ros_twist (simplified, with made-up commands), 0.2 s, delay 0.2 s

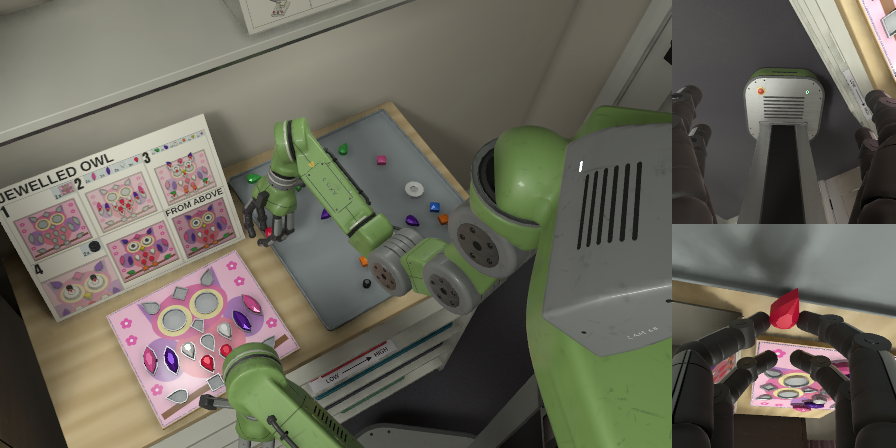R 465 -420 58, 23 29 -93, -79 61 0, 19, tips 19 -18 146, 18 17 146, -18 13 145, -18 -14 146. L 388 6 135, 0 0 -100, 0 -100 0, 126, tips 18 74 147, 18 -74 147, -18 -74 147, -18 74 147. Base. Camera 291 284 1224, 2 -54 -84, -99 -11 5

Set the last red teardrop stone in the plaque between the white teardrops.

right_twist: {linear: {x: 0.099, y: 0.229, z: 0.002}, angular: {x: 0.00, y: 0.02, z: -1.31}}
right_gripper: {position: 0.004}
right_thumb: {thumb_x: 0.000, thumb_y: 0.000, thumb_z: 0.000}
right_index: {index_x: 0.000, index_y: 0.000, index_z: 0.000}
right_middle: {middle_x: 0.000, middle_y: 0.000, middle_z: 0.000}
right_ring: {ring_x: 0.000, ring_y: 0.000, ring_z: 0.000}
left_twist: {linear: {x: 0.000, y: 0.000, z: 0.000}, angular: {x: 0.00, y: 0.00, z: 0.00}}
left_gripper: {position: 0.126}
left_thumb: {thumb_x: 0.000, thumb_y: 0.000, thumb_z: 0.000}
left_index: {index_x: 0.000, index_y: 0.000, index_z: 0.000}
left_middle: {middle_x: 0.000, middle_y: 0.000, middle_z: 0.000}
left_ring: {ring_x: 0.000, ring_y: 0.000, ring_z: 0.000}
cmd_vel: {linear: {x: 0.000, y: 0.000}, angular: {z: 0.00}}
